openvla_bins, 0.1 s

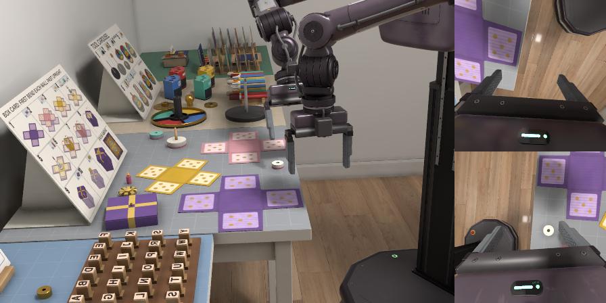R 171 -48 1376, 12 99 -11, -99 11 -10, 110. L 198 28 1189, 7 94 34, 99 -11 10, 110. Base. Camera 568, -6 -93 -37

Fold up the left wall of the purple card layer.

128 128 128 128 128 128 255 128 128 128 128 128 128 255 142 136 125
